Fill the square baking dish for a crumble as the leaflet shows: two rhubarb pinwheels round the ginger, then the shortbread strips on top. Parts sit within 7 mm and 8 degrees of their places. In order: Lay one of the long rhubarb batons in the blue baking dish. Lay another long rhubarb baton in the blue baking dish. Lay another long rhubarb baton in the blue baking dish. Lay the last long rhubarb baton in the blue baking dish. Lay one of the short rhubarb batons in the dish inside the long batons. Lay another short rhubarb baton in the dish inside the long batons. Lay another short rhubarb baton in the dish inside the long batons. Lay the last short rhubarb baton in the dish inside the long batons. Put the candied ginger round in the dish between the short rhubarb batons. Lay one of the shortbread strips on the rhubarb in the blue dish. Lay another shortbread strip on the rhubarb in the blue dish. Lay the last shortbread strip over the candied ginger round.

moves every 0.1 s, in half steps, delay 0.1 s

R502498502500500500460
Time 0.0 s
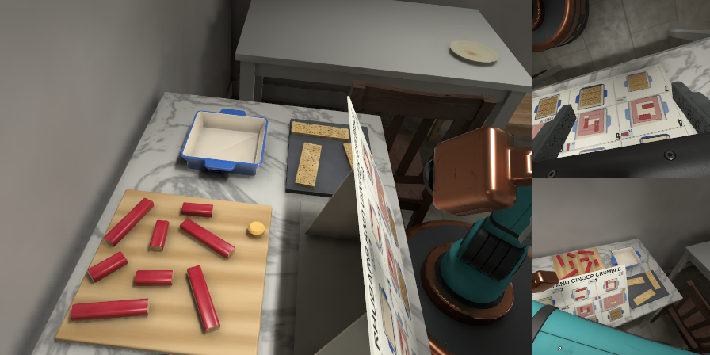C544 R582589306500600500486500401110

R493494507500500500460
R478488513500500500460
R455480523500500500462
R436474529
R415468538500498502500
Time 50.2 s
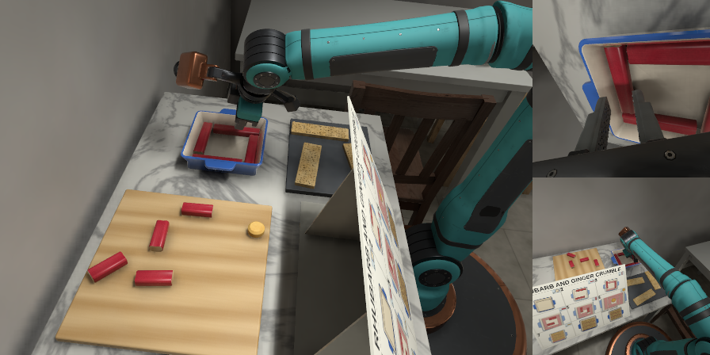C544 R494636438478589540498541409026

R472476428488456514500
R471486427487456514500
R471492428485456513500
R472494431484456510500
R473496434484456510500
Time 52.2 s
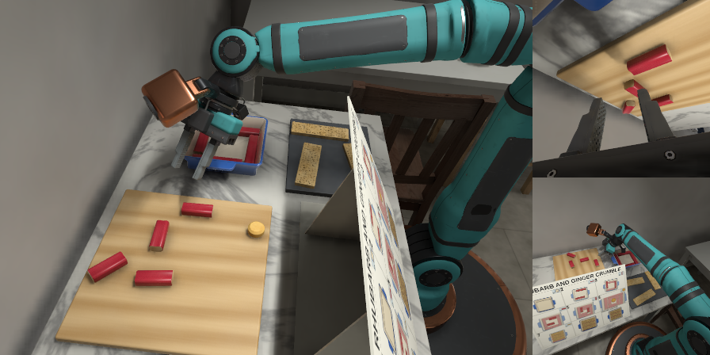C544 R471630383465578448589512457037

R470508425481456493500
R470518424481456492500
R473528428481458491500
R481536443483466492500
R489538460487474493500
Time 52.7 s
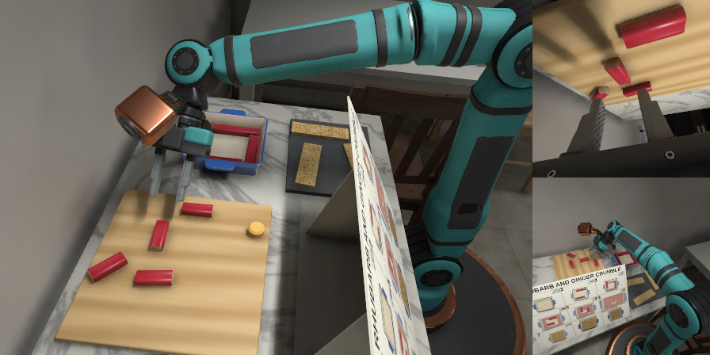C544 R465633368487571431599504485037

R496528479493484495500
R500514491
hold
hold
R501508493
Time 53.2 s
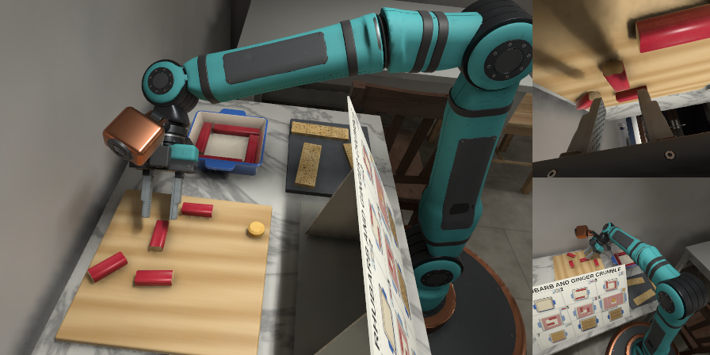C544 R463638363498567426600500497037

R501518487498500501500
R500524480
R500524480
R501520482
R501514487
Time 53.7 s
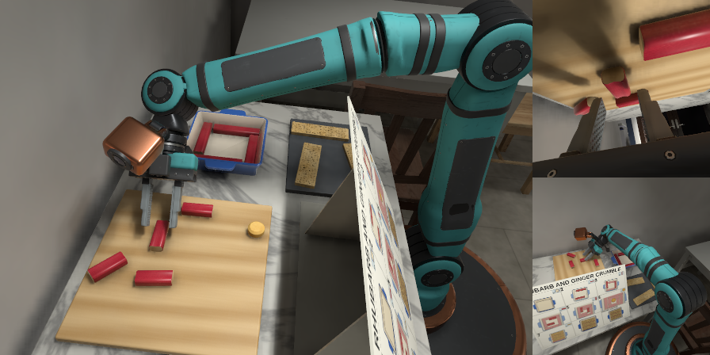C544 R463642360498567426600500497037

R501508493
hold
R502500499
R502498499500500500480
hold
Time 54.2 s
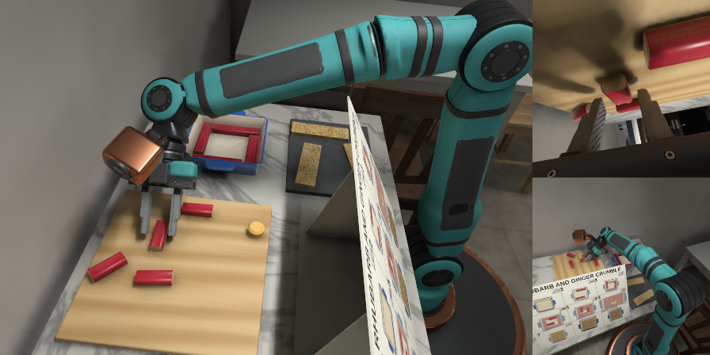C544 R463644358498567425600500497037

hold
hold
R503494501
R503480501500500500493
R503464503500500500504
R507442510
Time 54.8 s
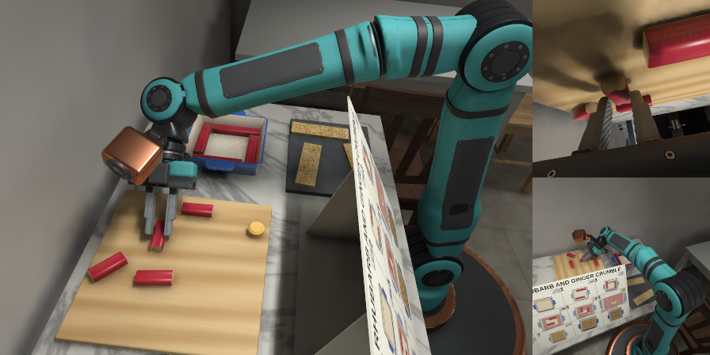C544 R463644358498567425600500497022

R515430524499500498500
R530434555500500496500
R543448586499502492500
R556466611499502487500
R561482622500502485500
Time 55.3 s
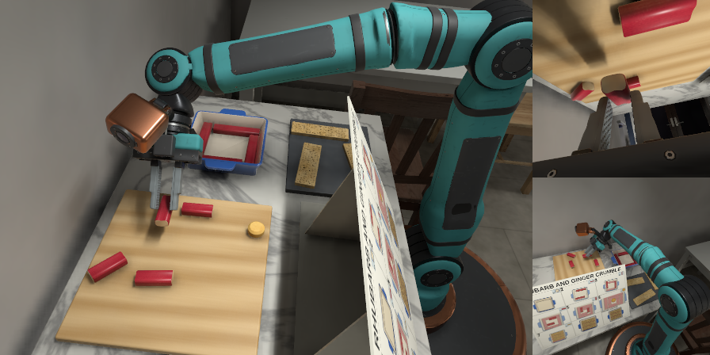C544 R467632366499567425600498497022

R563492625500502485500
R564496627499502483500
R564500627501502482500
R565500627501502482500
R564500625502502484500
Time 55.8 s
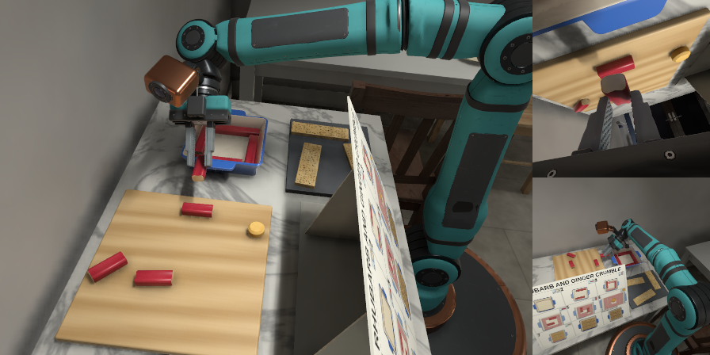C544 R479630391505565425599487495022

R564502623500502485500
R557506612501502487500
R549512598500502487500
R538522573
R528526551501500493500
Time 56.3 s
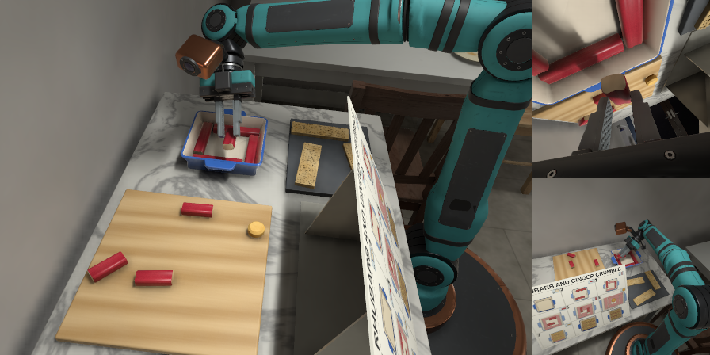C544 R491630416509565424597477493022

R517522527
hold
hold
hold
hold
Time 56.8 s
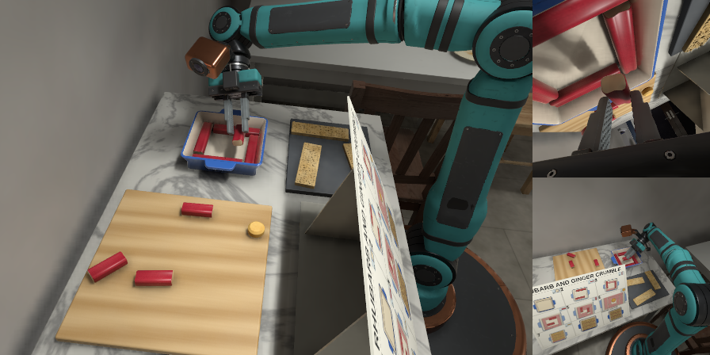C544 R494634423511564424596474493022

R502514499
R500528500
R500538500
R502540499
R502536499
R502530499
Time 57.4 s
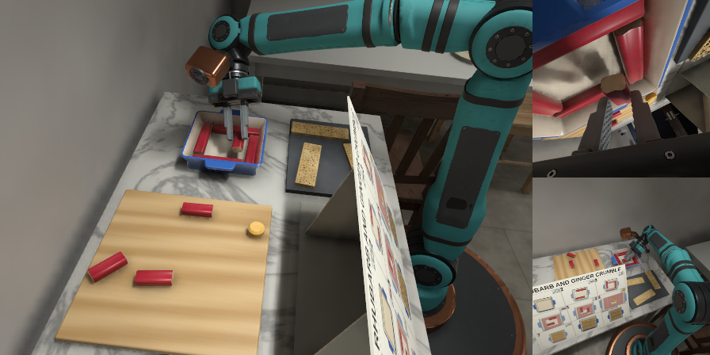C544 R494640423512564424596474493022

R502524499
R501518497500502500510
R501510497500502500504
hold
hold
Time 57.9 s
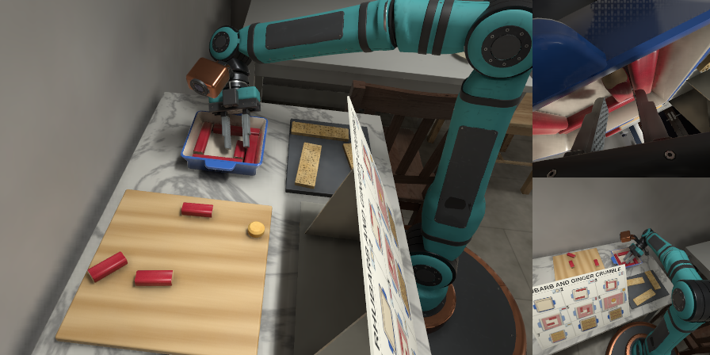C544 R494645423511564424596474492029

hold
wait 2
R502482499
R501462497501498502500
R498438487504492503500
R493426472508482503500
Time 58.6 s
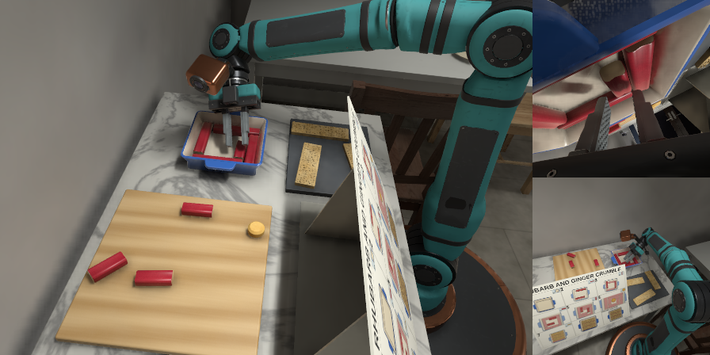C544 R494642423511565424596474492026

R486432449512472503500
R477446431515462505511
R472464419517458506500
R470478417517454507500
R473488418517454510500
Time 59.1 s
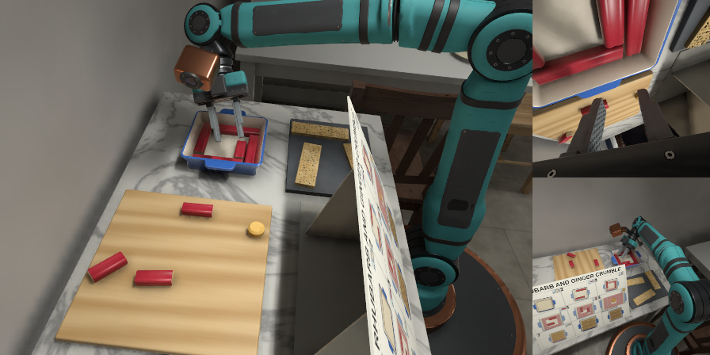C544 R490631411525572436597477512037

R473494421516454512500
R475498424515456513500
R475498426514456512500
R478500429513456513500
R478498431514454514500
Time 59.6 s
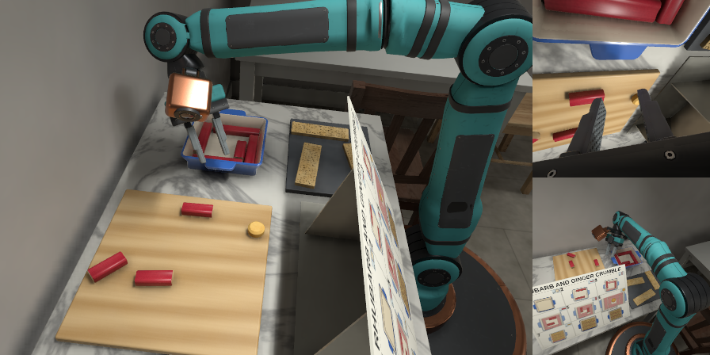C544 R484630395537581455589482541037

R479500433513454515500
R477498434512456516500
R477498432510456519500
R477498433509456519500
R476500433508456520500
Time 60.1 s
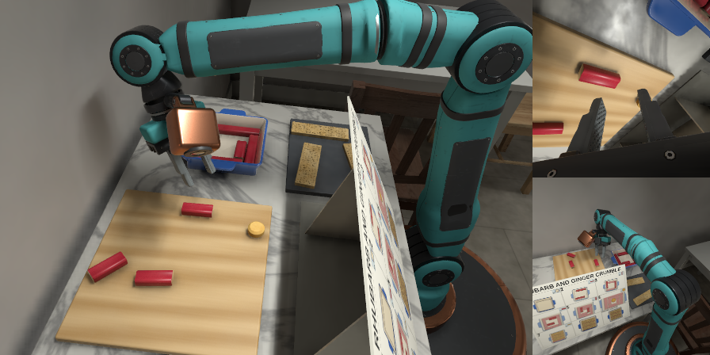C544 R479631381538589476573486567037

R475500435507456519500
R476500435506456519500
R478498434506454521500
R477498432504454521500
R475498432503454521500
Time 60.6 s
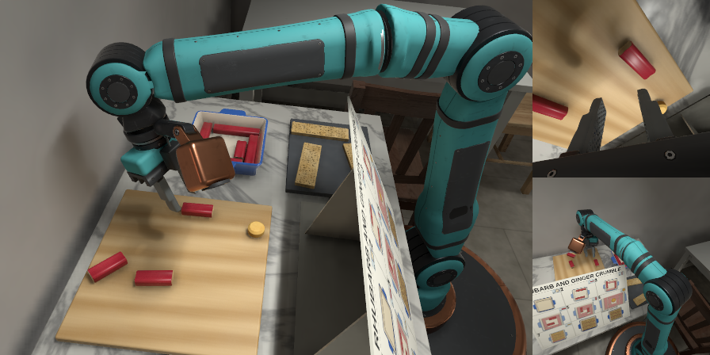C544 R474631366530595492550491586037

R472500429501456522500
R471500426499456522500
R469502424498456522500
R471506421498456520500
R471516421496458520500
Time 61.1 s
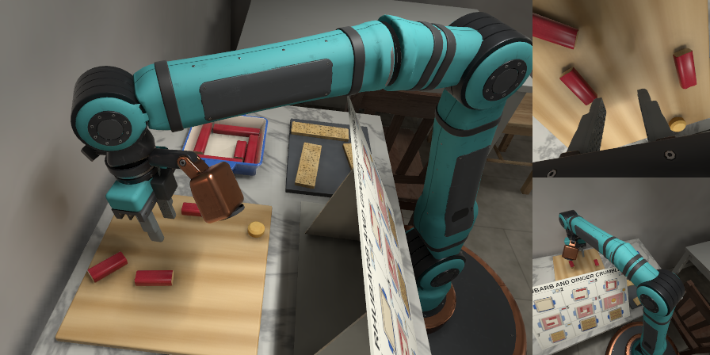C544 R467632351517599501520496598037

R476526423495460520500
R484536442495468517500
R494540462495474515500
R501530484
hold
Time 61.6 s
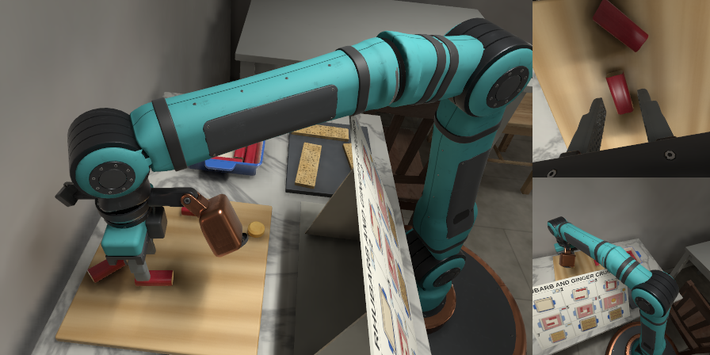C544 R463639338504600501495499600037

hold
hold
R502498502
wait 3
R502496504
hold
hold
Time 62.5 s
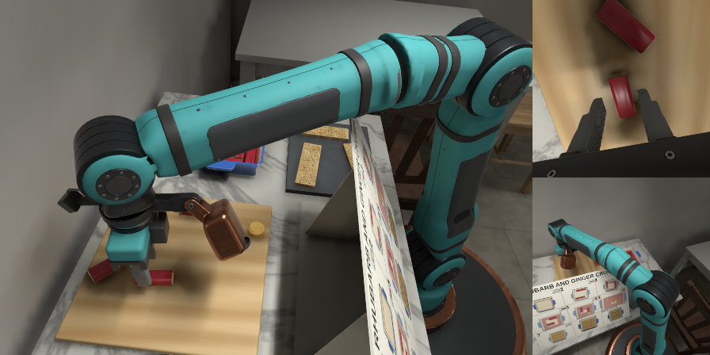C544 R463640338503600501494500600037

hold
hold
R508510500
R512524500
R514530501
R512526502
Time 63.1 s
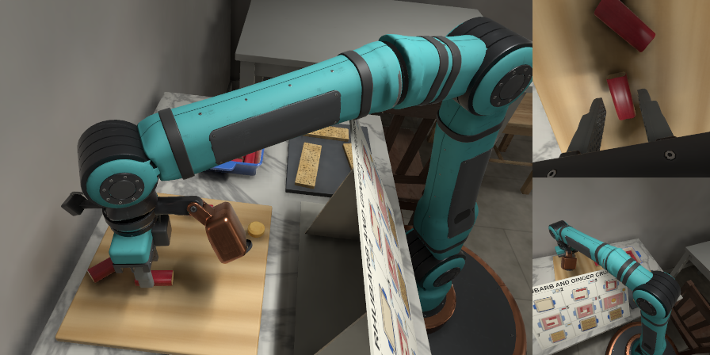C544 R464642338503600501494500600037

R510516502
hold
hold
R502498502498500500480
hold
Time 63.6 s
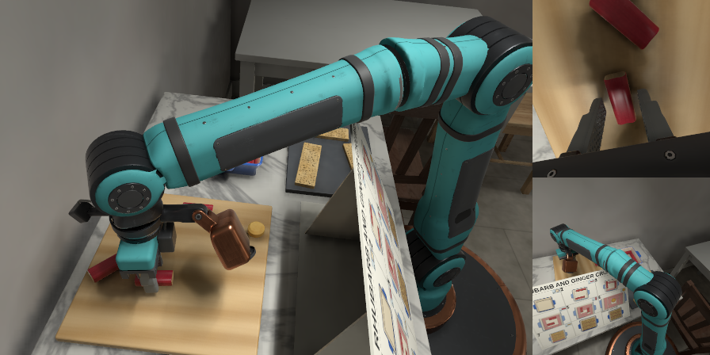C544 R465645338503600501494500600037

R502498502
hold
R502496500
R502482500500498500493
R502464502500500500504
R503442512500504500500
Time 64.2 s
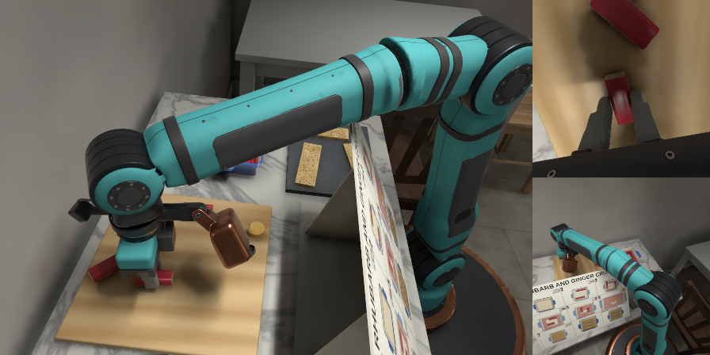C544 R465645338503600500494500600022

R507430526498510500500
R514436555496522500500
R518448580494534500500
R521466598494542500500
R520480601494546500500
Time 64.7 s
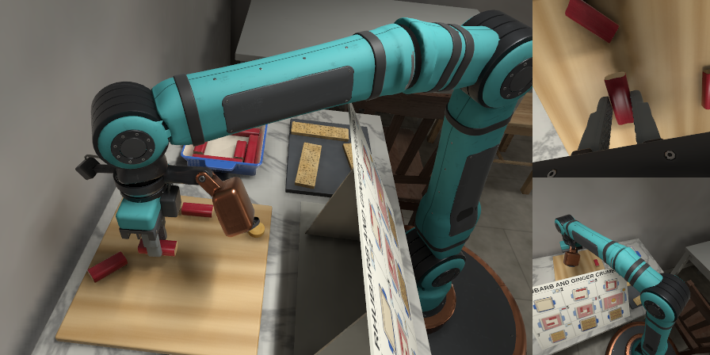C544 R467633347503600497507503600023

R520492596494546503500
R518496592495546503500
R520496588495546503500
R517496587494548502500
R518496584493548503500
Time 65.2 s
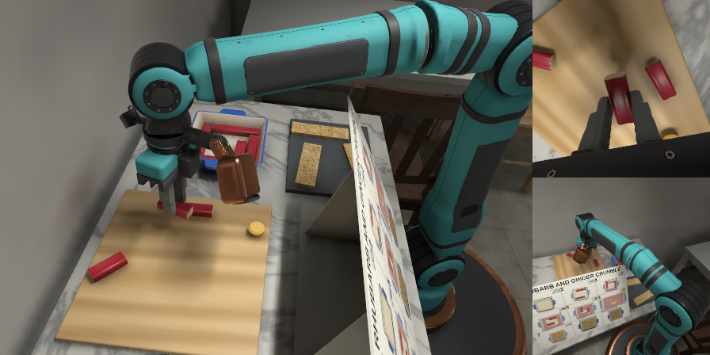C544 R471632366500600492540507591023

R517496583493548504500
R516498581494546506500
R515496580496546505500
R514498581497546505500
R514498580497548506500
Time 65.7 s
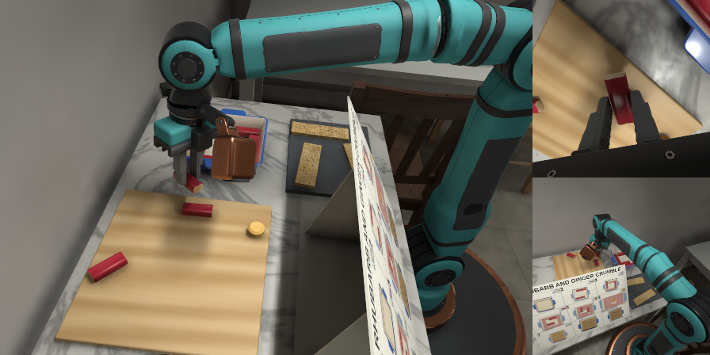C544 R474631383494599488568513572023

R516496582496548507500
R516498581496548507500
R515496582495546507500
R515498584496546507500
R513498588497546505500
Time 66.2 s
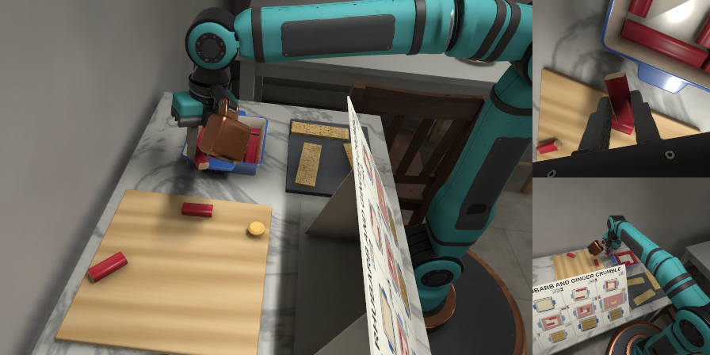C544 R476631400486598488588518544023

R516496590499548506500
R518498595500548506500
R517500598500548508500
R517506597500544508500
R516510593501540506500
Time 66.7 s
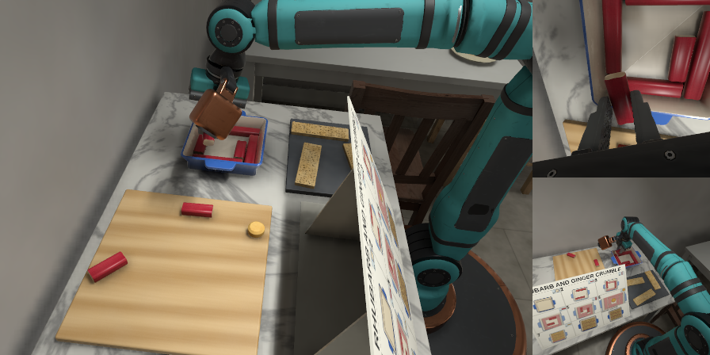C544 R479632420478597493597523512023

R514518573502532506500
R510524552502524504500
R507520528
hold
hold
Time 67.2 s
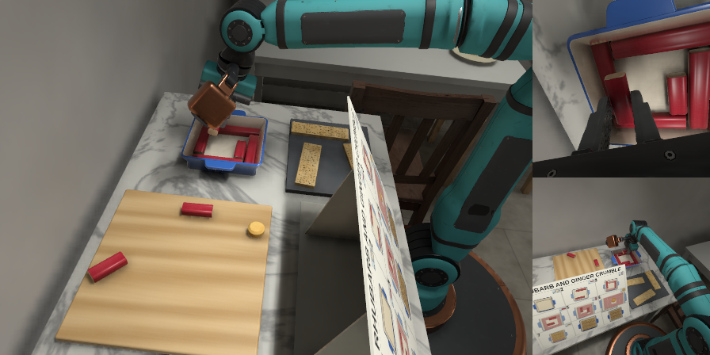C544 R481636432474597498596526493023

hold
hold
hold
hold
R500498498
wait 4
R502512500500502500500
R504526500
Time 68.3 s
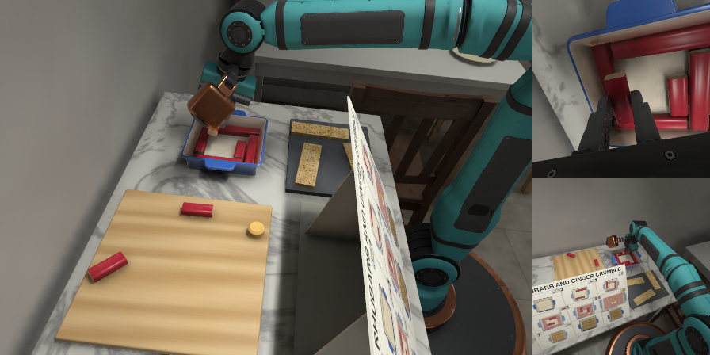C544 R481636432474597498596526493023

R502538500
R502538500500502502500
R502534500
R502528500
R504522502
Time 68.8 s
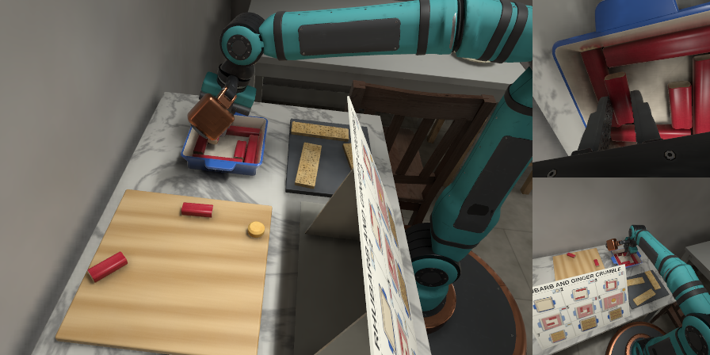C544 R481643432474596499596526492023

R502518502500500500510
R502510502500500500504
hold
hold
hold
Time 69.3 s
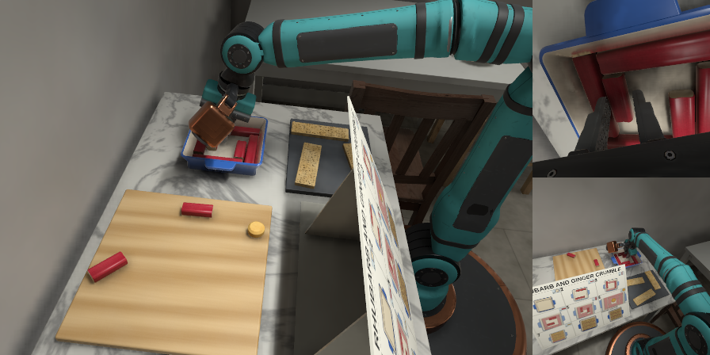C544 R481647433474596499596526492027

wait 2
R502482500
R502464498500502500500
R501440490500508498500
R501430478502518498500
R503434459501530494500
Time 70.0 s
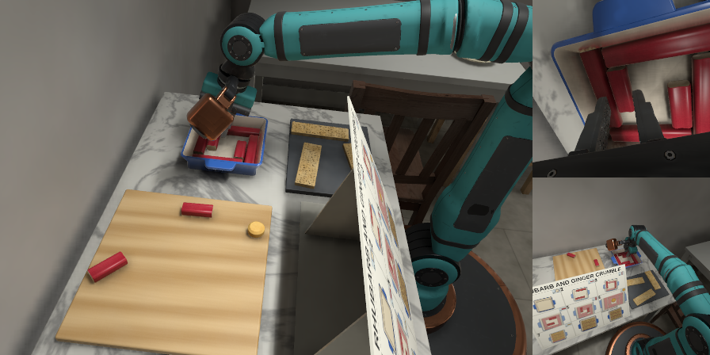C544 R481641432474597499596526489027

R503448443503538493511
R504464434502544491500
R501476432502546491500
R502486434501548491500
R504492437499548492500
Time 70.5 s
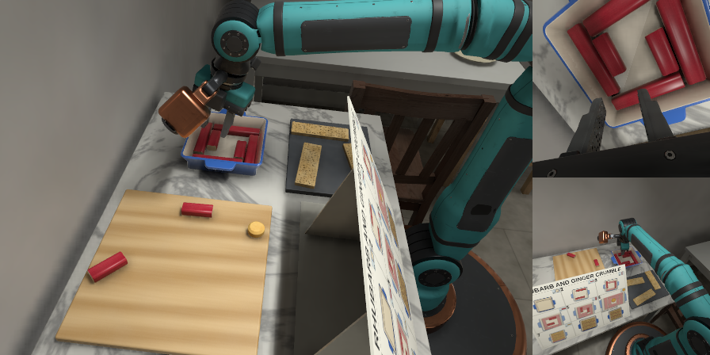C544 R481632420481598508590521462038

R505496438498548492500
R505496438498548492500
R505498440499548491500
R503498440498548491500
R504498442495548491500
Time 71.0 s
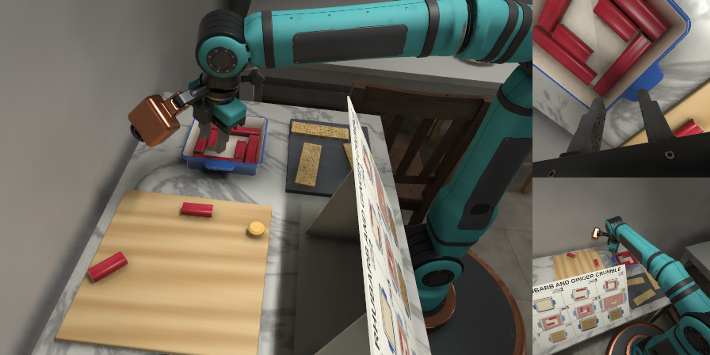C544 R482631407490599512573515433038

R504498444495546491500
R506498443494546492500
R506498441496548492500
R505500440496548492500
R504500439495548492500
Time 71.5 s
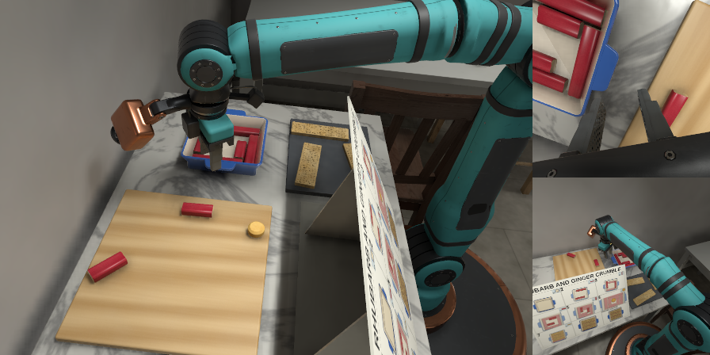C544 R482632395501599511546509412038

R505502437492548494500
R504508436492548494500
R505516434491546495500
R501526436491546493500
R500534451493540494500
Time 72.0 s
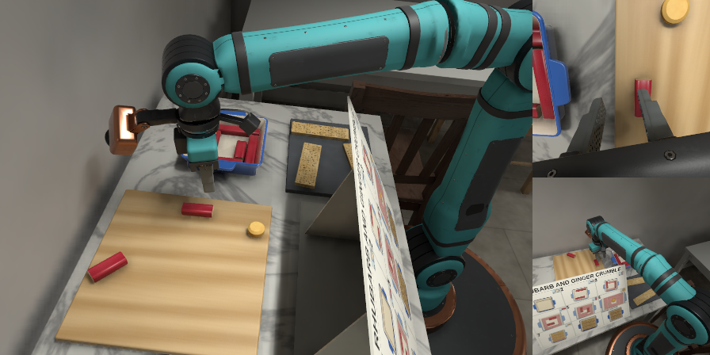C544 R483634382508600505513503401038

R497540467494532497500
R497530486496520500500
hold
hold
R502498500
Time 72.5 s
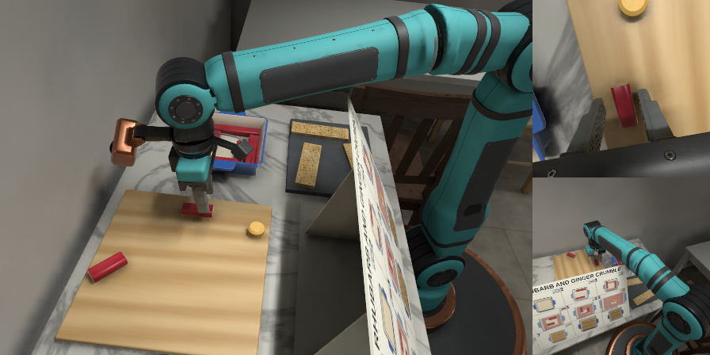C544 R482640376510599500495500400038

hold
hold
R498510502
R494524502
R490530502500500498500
R492528502
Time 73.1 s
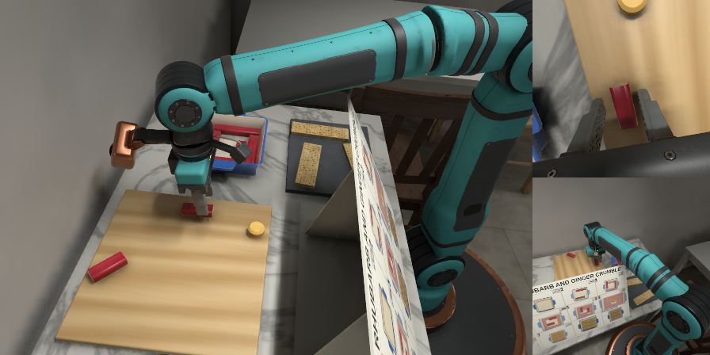C544 R481642376510599500495500400038

R496516502
hold
hold
R502498500500500502480
hold
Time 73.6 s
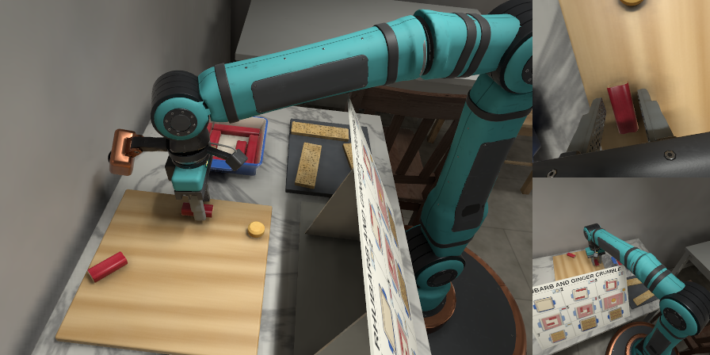C544 R480646376511599500495500400038

hold
hold
R502494502
R502482502498500500493
R502466504498500500504
R502446512
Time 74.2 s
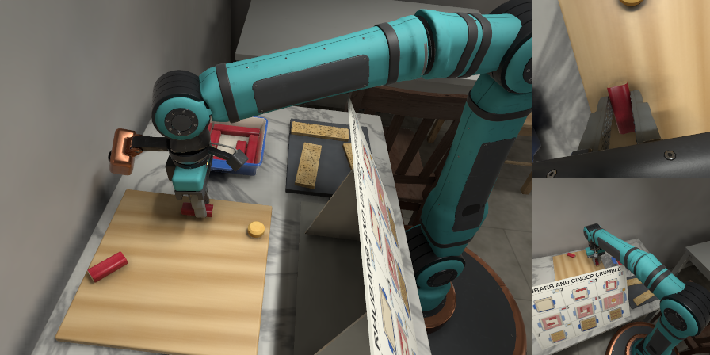C544 R480645376510599500495500400022

R506434526498500500500
R510436556492500500500
R515448588486502500500
R517468614482502500500
R520482626480504502500
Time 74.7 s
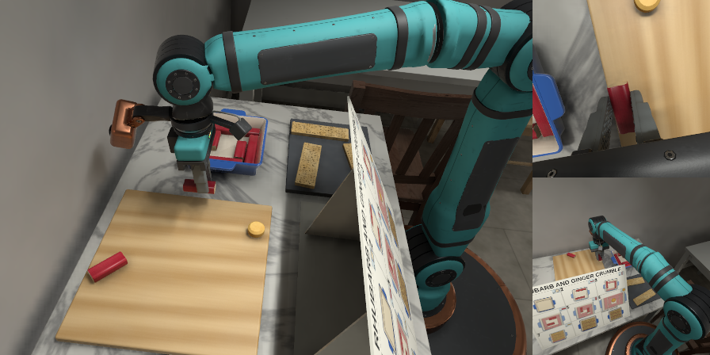C544 R481634384510599495495496400023

R520492630478502502500
R521498628478502502500
R519504618480502502500
R515510604484502500500
R513516580488502500500
